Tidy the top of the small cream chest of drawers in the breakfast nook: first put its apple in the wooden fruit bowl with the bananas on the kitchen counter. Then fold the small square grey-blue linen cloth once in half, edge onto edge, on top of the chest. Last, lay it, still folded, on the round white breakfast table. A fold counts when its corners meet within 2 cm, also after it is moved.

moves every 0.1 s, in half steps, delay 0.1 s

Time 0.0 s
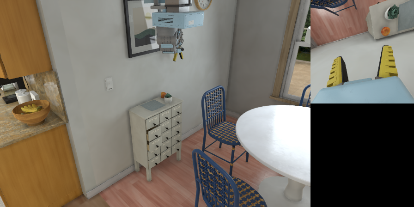C525 R561656857500600500425500434092e548585801

hold
R500506500
R500520500e500518500
R500534500e500534500
R500544500e500540500
R499540503e500540500
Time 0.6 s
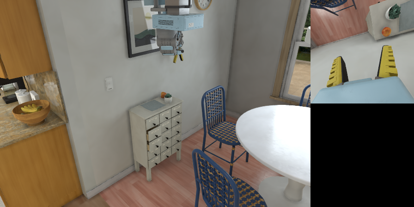C525 R561662857500600500425500434092e548589801

R500530500e497542499
R500516500e499524498
Re502506499
hold
hold
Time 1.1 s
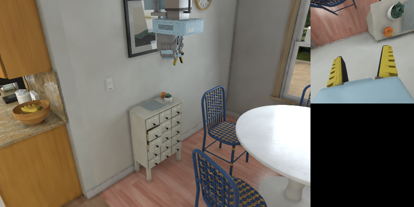C525 R561667857500600500425500434092e549597801

hold
R497508497
R491518492
R483538485500502500500
R477554482
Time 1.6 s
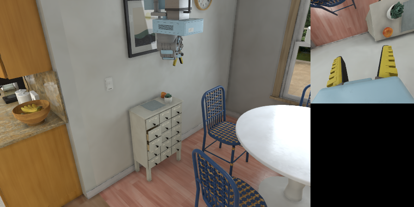C525 R560669856500600500425500434092e548602800

R471570474500502500500
R464578472500504500500
R455582464
R451576463500502500500
R444572463500502500500
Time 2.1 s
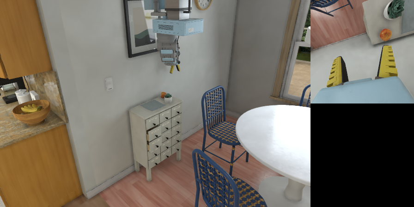C525 R550690847500600500423500436092e541627793

R439566465500504500500
R432560465
R429554462500502500500
R427552462498504501500
R428550464
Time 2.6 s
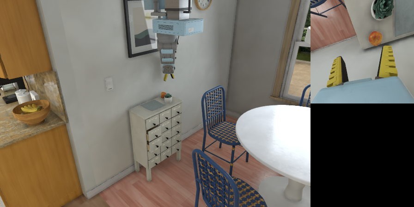C525 R531707837500600500421500438092e529647782

R437542467500502500500
R449536472
R467524483
R480514490
hold
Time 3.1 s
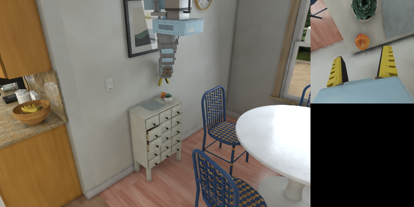C525 R518716829500600500420500440092e518657773

R496500501
hold
R500500500
hold
R500508500
R501520502
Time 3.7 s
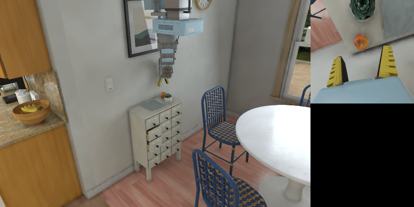C525 R517717829500600500420500440092e517658773

R503538501500502500500
R503554501
R502572499
R503578501
R504578499
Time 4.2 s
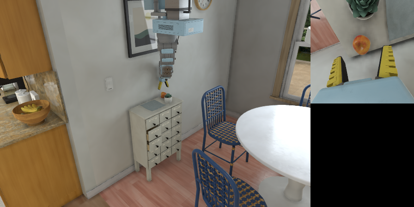C525 R517729830500600499420500440092e518661773

R503572497
R501562497
R500552500
R500538500
R499524498
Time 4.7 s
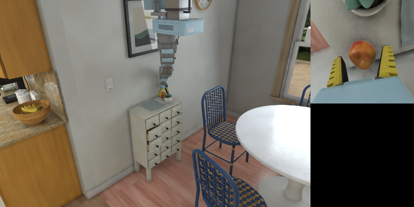C525 R518748830500600499420499440092e519664777

R499514496
hold
hold
hold
R500500500500500500460
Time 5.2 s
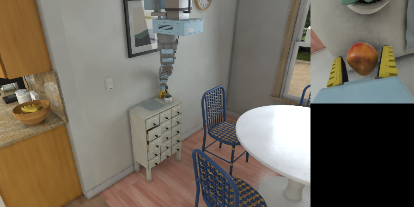C525 R518751830500600500420500440092e519664777

R500500500500500500460
R500500500500500500460
R499500498500500500460
R500500500500500500490
R500500500500500500490
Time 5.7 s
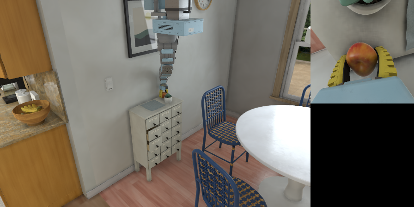C525 R518751830500600500420500440067e519664777

R501498502500500500490
hold
hold
hold
R500498500
R500488500
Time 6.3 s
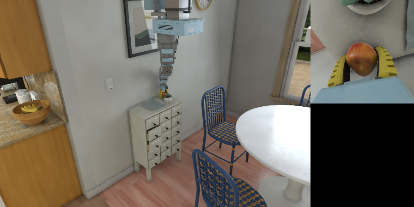C525 R518751830500600500420500440067e519664777

R500474500
R498450501
R499424503
R499408503
R494402495
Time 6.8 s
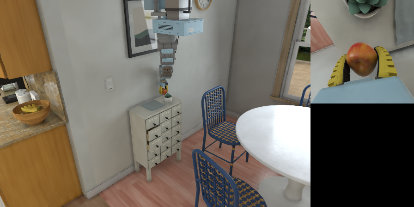C525 R518740830500600501420500440067e518665773

R477414480498500501500e469480481
R461432462501502502500e445490467
R449458445501504504500e439502452
R440482435501504504500e424508440
R434492431501504504500e409504432
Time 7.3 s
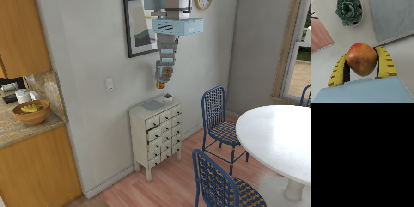C525 R509719819498600503419500442067e508663763

R430492424502506506500e405496425
R427492421504506505500e407492418
R424494419503506503500e406482415
R426494419503506503500e407472412
R426492419503504503500e419474410
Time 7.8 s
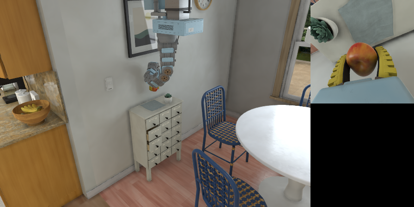C525 R489717797493599507415498447067e483662741

R426492419503506503500e433482408
R424492419503506503500e443484405
R426494419504504505500e452484402
R424494419504504505500e458482400
R432492425503506503500e468490407
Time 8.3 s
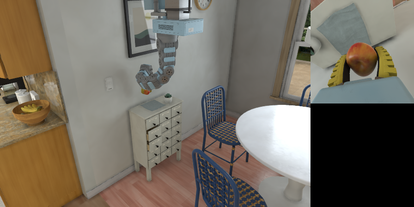C525 R470715774488599512413496451067e466656714

R438494430503504503500e484504415
R453496446503504503500e491504433
R466498465
R480498483
R494498494501500502500
